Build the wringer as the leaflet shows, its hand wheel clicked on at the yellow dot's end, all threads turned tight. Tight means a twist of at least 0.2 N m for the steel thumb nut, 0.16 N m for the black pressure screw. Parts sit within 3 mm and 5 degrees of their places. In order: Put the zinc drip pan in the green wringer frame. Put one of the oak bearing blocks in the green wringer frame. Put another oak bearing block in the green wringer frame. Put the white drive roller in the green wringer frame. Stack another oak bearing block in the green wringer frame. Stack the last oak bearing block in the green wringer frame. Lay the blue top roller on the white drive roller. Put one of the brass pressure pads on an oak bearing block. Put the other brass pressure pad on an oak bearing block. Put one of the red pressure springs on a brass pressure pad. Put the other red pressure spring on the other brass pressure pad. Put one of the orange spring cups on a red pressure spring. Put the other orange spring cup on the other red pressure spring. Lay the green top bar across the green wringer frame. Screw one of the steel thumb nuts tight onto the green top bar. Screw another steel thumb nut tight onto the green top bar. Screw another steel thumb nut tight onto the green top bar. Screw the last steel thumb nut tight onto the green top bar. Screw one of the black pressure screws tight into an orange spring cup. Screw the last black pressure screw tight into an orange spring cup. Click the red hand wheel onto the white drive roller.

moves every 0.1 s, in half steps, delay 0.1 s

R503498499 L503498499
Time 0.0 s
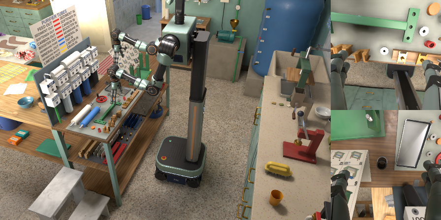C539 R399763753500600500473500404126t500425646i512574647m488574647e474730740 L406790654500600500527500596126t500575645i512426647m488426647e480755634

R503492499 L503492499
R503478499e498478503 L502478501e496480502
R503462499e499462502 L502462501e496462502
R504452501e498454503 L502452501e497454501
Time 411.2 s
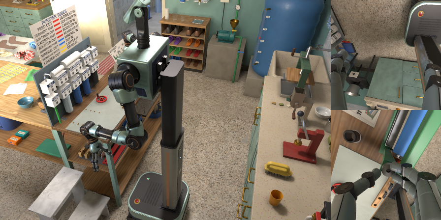C539 R422766753500600501600500509016t500483646i512515646m488518647e474708692 L405806507529592472538516591126t500575645i512426647m488426647e462744495

R507516500497614501500
R508516498497580501500m500497499
R507516497498534499500i500519505
hold
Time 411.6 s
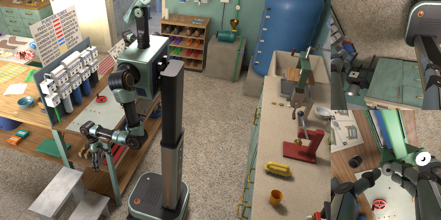C539 R422766754500600501584500446016t500483646i512516646m488517647e473707692 L405806507528592472538516591126t500575645i512426647m488426647e462744495

hold
R507510497499454502500t500497500i500522505m500500499
R505506496499406502500t500496500i500524505m500501500
R508502498498390499500t500497500m500503500
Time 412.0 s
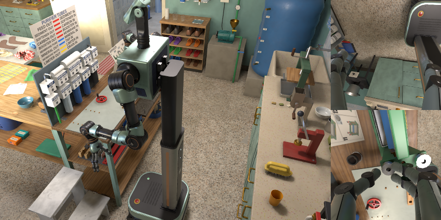C539 R422766753500600501594500465022t500481646i512526649m488516646e473708692 L405806507529592472538516591126t500575645i512426647m488426647e462744495

R508496503500384500500i500502500
R510496514504382501500i500496499
R508496527505382503500i500493498
R504508515497382501500i500492497
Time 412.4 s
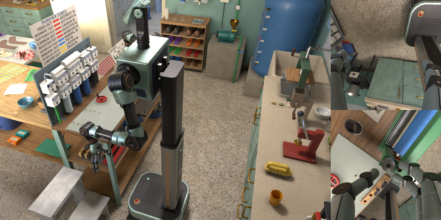C539 R423765751500600501588499547028t500479646i512530650m488519646e475708692 L405806506529592473538515591126t500575645i512426647m488426647e462744495

R503502502500386500500i500491497
R502494489502384501500
R503492488500386500500
R506494492501386498500i500498500
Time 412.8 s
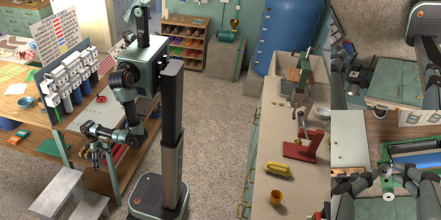C539 R423766753500600500522500598024t500479646i512521647m488519646e476708693 L405805508529592472538516591126t500575645i512426647m488426647e462744495

R504498498500386500500
R503500502500386500500
R503500502500384500500
R503498499500384500500t500502500i500499500
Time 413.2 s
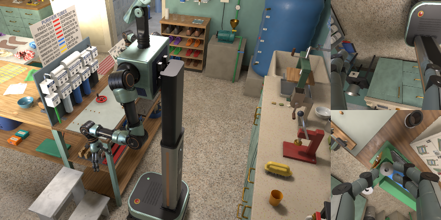C539 R424766753500600500440500580023t500479646i512520647m488519646e476708692 L405805508528592472538516591126t500575645i512426647m488426647e462744495

R502496497500386500500t500511496i500492497m500493498
R502496497500386500500t500502500i500499500m500499500
R503496499501388498500t500511496i500491498m500491498
R502498501500384500500t500497501i500502501m500502501
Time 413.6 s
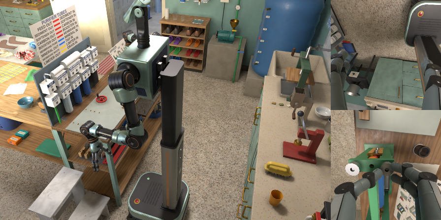C539 R424766753500600500400500508014t500485644i512516646m488516645e476708692 L405806508528592472538516591126t500575645i512426647m488426647e462744495

R501498498500384500500t500507497i500494498m500494498
R501498498500386500500t500495502i500503501m500503501
R501496498500384500500t500496502m500502501
R499496497500388500500
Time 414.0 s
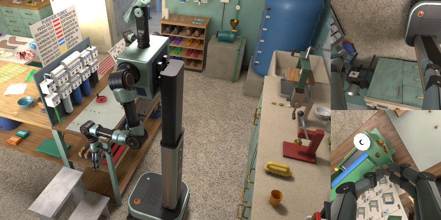C539 R424766754500600500429500430010t500487644i512514645m488514645e475708693 L405805508528592472538516591126t500575645i512426647m488426647e462744495

R499500497502386501500
R498504499502384501500
R498506499501386498500
R499508497501390498500
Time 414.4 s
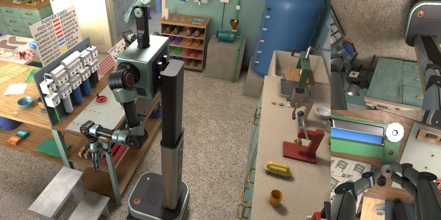C539 R423767754499600500507500400016t500483645i512517646m488516646e475708692 L405806508528592472538516591126t500575645i512426647m488426647e462744495

R504508498500454500500
R507508500500544500500i500499500m500501501
R507506500500598500500i500499501
R506506499500612500500
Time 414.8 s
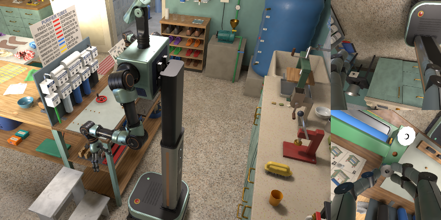C539 R423767753500600500515500401017t500482645i512517646m488516646e474708692 L405806507528592472538516591126t500575645i512426647m488426647e462744495

R504502501500614500500m500500501
R503502499500616500500
R504502498500616500500i500498500m500498500
R504502498500618500500
